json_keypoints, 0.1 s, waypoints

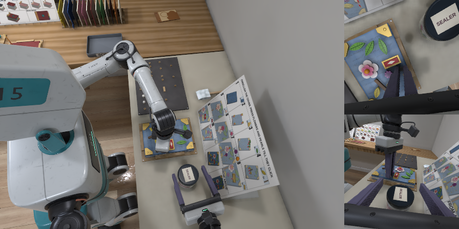R 438 -186 96, 7 95 -31, 100 -7 0, 105. L 391 -38 35, 0 0 -100, -44 -90 0, 11. Base. Camera 284 -343 898, 20 45 -87, 94 -35 3
{"right": {"points": [429.6, -300.2, 132.5, 376.0, -181.6, 95.8, 500.3, -190.9, 95.8]}, "left": {"points": [390.9, -38.4, 154.7, 383.9, -52.0, 34.6, 397.5, -24.3, 34.7]}, "base": [0.0, 0.0, 0.000]}

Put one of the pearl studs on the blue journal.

{"right": {"points": [430.5, -299.4, 132.4, 376.7, -181.0, 95.6, 500.9, -190.0, 95.6]}, "left": {"points": [391.8, -37.6, 153.4, 382.6, -55.1, 33.6, 399.5, -21.2, 33.3]}}
